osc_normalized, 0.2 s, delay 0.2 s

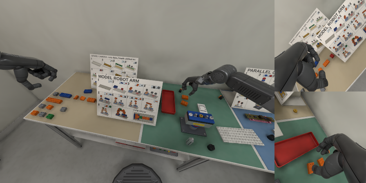R 523 -327 1022, -2 2 -100, 94 34 -1, 36, tips 15 21 125, 24 72 125, 6 72 125, -10 40 66, -21 39 60. L 368 362 1214, 0 0 -100, -86 51 0, 15, tips 17 -26 107, 17 -68 108, 6 -43 74, -10 -40 66, -22 -39 59. Base. Head 0 45. Camera 73 0 1469, 71 0 -71, 0 -100 0

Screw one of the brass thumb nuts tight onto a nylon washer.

[-0.002, 0.001, 0.002, 0.000, 0.000, 0.000, 0.26, 0.000, 0.000, 0.000, 0.000, 0.000, 0.000, 0.000, 0.000, 0.000, 0.000, 0.000, 0.000, 0.000, 0.000, 0.000, -0.002, 0.000, 0.001, 0.000, 0.000, 0.000, 0.68, 0.000, 0.000, 0.000, 0.000, 0.000, 0.000, 0.000, 0.000, 0.000, 0.000, 0.000, 0.000, 0.000, 0.000, 0.000, 0.015, -0.065, 0.185, 0.000, 0.000]
